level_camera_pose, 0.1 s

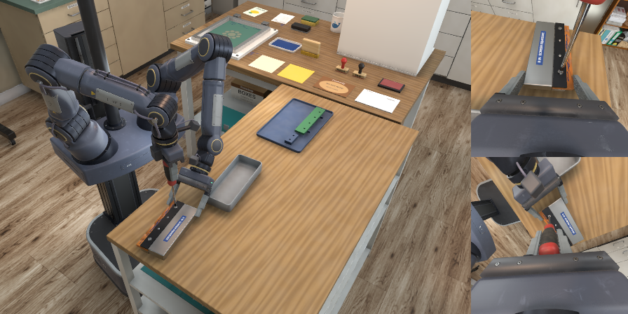R -185 814 849, 1 100 0, 56 0 -83, 29. L -161 973 853, -37 58 -73, -89 0 45, 96. Camera 996, 0 66 75, 100 -1 0
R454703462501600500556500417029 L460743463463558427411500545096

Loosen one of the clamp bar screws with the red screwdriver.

R454705462501600500546500411000 L460743463463558427411500545087
